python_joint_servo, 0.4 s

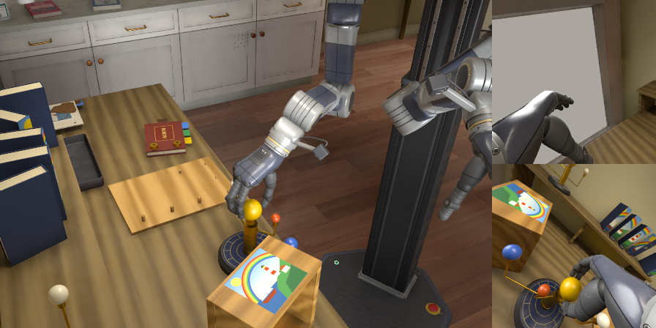R joints -28 5 17 101 -25 -69 33, 497 -185 155, 11 -5 -99, 93 -36 12, 50, tips 15 14 124, 24 79 125, 6 80 125, -10 39 62, -22 40 58. L joints -51 50 60 108 -48 -64 23, 581 242 389, 52 -5 -85, -58 -76 -31, 96, tips 15 12 123, 21 -106 124, 4 -106 125, -13 -107 122, -28 -104 102. Torso joints 684. Base. Camera 1170 270 847, -67 -47 -58, -58 82 1
right.servo_j([-0.489, 0.092, 0.290, 1.771, -0.441, -1.207, 0.579])
right.gripper.move(0.050)
right.move_thumb(0.015, 0.014, 0.124)
right.move_index(0.024, 0.079, 0.125)
right.move_middle(0.006, 0.080, 0.125)
right.move_ring(-0.010, 0.039, 0.062)
right.move_little(-0.022, 0.040, 0.058)
left.servo_j([-0.884, 0.871, 1.042, 1.892, -0.831, -1.124, 0.410])
left.gripper.move(0.096)
left.move_thumb(0.015, 0.012, 0.123)
left.move_index(0.021, -0.106, 0.124)
left.move_middle(0.004, -0.106, 0.125)
left.move_ring(-0.013, -0.107, 0.122)
left.move_little(-0.028, -0.104, 0.102)
torso.move(0.684)
base.move(0.000, 0.000, 0.000)

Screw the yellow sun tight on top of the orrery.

right.servo_j([-0.407, 0.057, 0.334, 1.809, -0.148, -1.105, 0.176])
right.move_thumb(0.015, 0.015, 0.124)
right.move_ring(-0.010, 0.039, 0.065)
right.move_little(-0.021, 0.039, 0.060)
left.servo_j([-0.884, 0.871, 1.042, 1.891, -0.833, -1.123, 0.412])
